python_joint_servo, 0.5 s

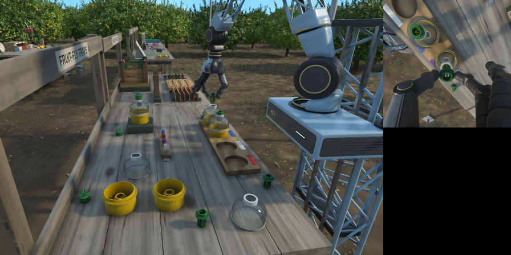R joints 42 19 -17 126 10 36 -31, 337 -423 195, 1 0 -100, 82 -57 1, 33, tips 0 -30 176, 30 96 175, 0 27 178, -30 106 171. Torso joints 543. Base. Camera 570 778 518, -10 -92 -39, -99 10 1
arm.servo_j([0.739, 0.338, -0.290, 2.195, 0.171, 0.622, -0.546])
arm.gripper.move(0.033)
arm.move_thumb(0.000, -0.030, 0.176)
arm.move_index(0.030, 0.096, 0.175)
arm.move_middle(0.000, 0.027, 0.178)
arm.move_ring(-0.030, 0.106, 0.171)
torso.move(0.543)
base.move(0.000, 0.000, 0.000)

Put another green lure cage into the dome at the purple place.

arm.servo_j([0.750, 0.350, -0.291, 2.198, 0.173, 0.602, -0.560])
arm.gripper.move(0.019)
arm.move_thumb(0.000, -0.025, 0.174)
arm.move_index(0.030, 0.095, 0.176)
arm.move_middle(0.000, 0.018, 0.176)
arm.move_ring(-0.030, 0.109, 0.170)
